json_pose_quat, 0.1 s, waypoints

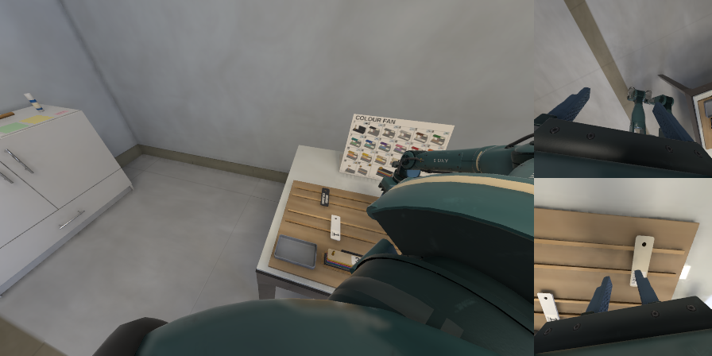R 210 -699 71, -1 1 -100, -56 -83 0, 41. L 405 339 399, 0 0 -100, 0 -100 0, 110. Base. Head -35 41. Camera 99 -48 611, 62 -43 -66, -57 -82 0
{"right": {"position": [0.210, -0.699, 0.071], "rotation": [0.003, -0.956, 0.293, 0.008], "gripper": 0.041}, "left": {"position": [0.405, 0.339, 0.399], "rotation": [0.000, 1.000, 0.000, 0.000], "gripper": 0.110}, "base": [0.000, 0.000, 0.000], "head": [-0.602, 0.720]}

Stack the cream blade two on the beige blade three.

{"right": {"position": [0.212, -0.754, 0.064], "rotation": [-0.002, -0.903, 0.430, 0.006]}, "left": {"position": [0.405, 0.340, 0.400]}, "base": [0.000, 0.000, -0.001], "head": [-0.590, 0.717]}
